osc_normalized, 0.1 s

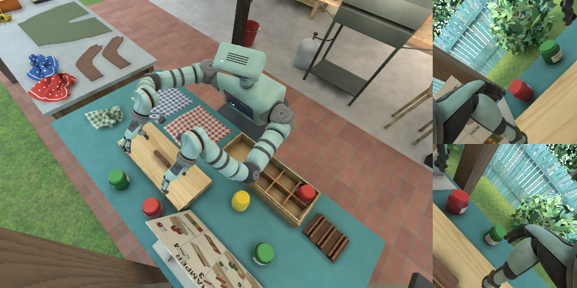R 682 -120 949, 0 0 -100, 100 0 0, 77, tips 13 -5 104, 18 84 105, 3 85 105. L 684 105 946, 0 0 -100, -100 0 0, 77, tips 12 5 104, 18 -84 105, 3 -84 105. Base. Camera 830 382 1646, -45 -33 -83, -68 73 7

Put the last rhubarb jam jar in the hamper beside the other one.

[0.052, 0.003, -0.018, -0.004, -0.018, 0.013, -0.91, 0.000, 0.000, 0.000, 0.000, 0.000, 0.000, 0.000, 0.000, 0.000, 0.047, -0.016, -0.018, 0.001, 0.001, 0.014, -0.90, 0.000, 0.000, 0.000, 0.000, 0.000, 0.000, 0.000, 0.000, 0.000, 0.000, 0.000, 0.000]
